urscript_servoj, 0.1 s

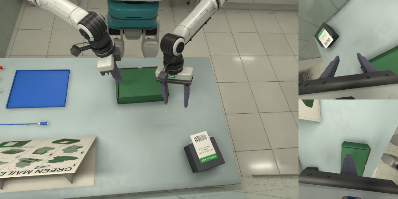R joints 112 24 -101 74 -66 82 -41, 552 -79 157, 8 21 -98, -100 0 -8, 0. L joints 116 14 -121 69 -83 72 28, 650 155 124, 39 20 -90, -33 -88 -34, 74. Torso joints 274. Base. Camera 923 -36 781, -40 11 -91, 7 99 9
servoj([1.9543, 0.4110, -1.7667, 1.2957, -1.1484, 1.4226, -0.7218]) # right
rq_move(255) # right
servoj([2.0293, 0.2484, -2.1081, 1.2124, -1.4521, 1.2632, 0.4887]) # left
rq_move(108) # left
set_torso([0.274])
set_base([0.000, 0.000, 0.0000])

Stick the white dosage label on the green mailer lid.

servoj([1.9471, 0.4094, -1.7619, 1.2644, -1.1484, 1.4330, -0.7731]) # right
servoj([2.0446, 0.2786, -2.1473, 1.2861, -1.5475, 1.2047, 0.4233]) # left
rq_move(176) # left
set_base([0.000, 0.000, -0.0002])
